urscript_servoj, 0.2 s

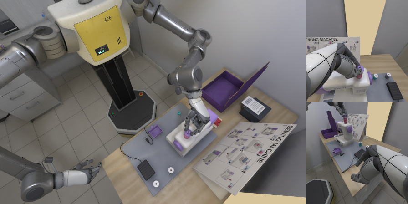R joints 86 78 -146 92 26 45 84, 517 -392 164, -35 48 -80, 81 59 -1, 17, tips 15 27 134, 16 74 135, 6 47 80, -11 43 71. L joints 53 39 -54 109 32 -66 99, 710 31 285, 11 -56 -82, -98 -20 1, 4, tips 16 -37 135, 17 -65 136, 7 -49 67, -11 -47 60. Torso joints 783. Base. Camera 805 -187 901, -44 26 -86, 62 78 -8
servoj([1.5056, 1.3622, -2.5442, 1.6068, 0.4503, 0.7928, 1.4694]) # right
rq_move(213) # right
set_thumb([0.015, 0.027, 0.134]) # right
set_index([0.016, 0.074, 0.135]) # right
set_middle([0.006, 0.047, 0.080]) # right
set_ring([-0.011, 0.043, 0.071]) # right
servoj([0.9256, 0.6851, -0.9358, 1.8987, 0.5597, -1.1580, 1.7218]) # left
rq_move(246) # left
set_thumb([0.016, -0.037, 0.135]) # left
set_index([0.017, -0.065, 0.136]) # left
set_middle([0.007, -0.049, 0.067]) # left
set_ring([-0.011, -0.047, 0.060]) # left
set_torso([0.783])
set_base([0.000, 0.000, 0.0000])

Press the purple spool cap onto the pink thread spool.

servoj([1.5045, 1.3621, -2.5443, 1.6072, 0.4503, 0.7921, 1.4689]) # right
set_thumb([0.014, 0.027, 0.134]) # right
servoj([0.9265, 0.6838, -0.9348, 1.8969, 0.5608, -1.1570, 1.7217]) # left
rq_move(255) # left
set_thumb([0.016, -0.037, 0.133]) # left
set_index([0.017, -0.065, 0.134]) # left
set_middle([0.006, -0.048, 0.075]) # left
set_ring([-0.011, -0.046, 0.066]) # left
set_base([0.000, 0.000, -0.0002])
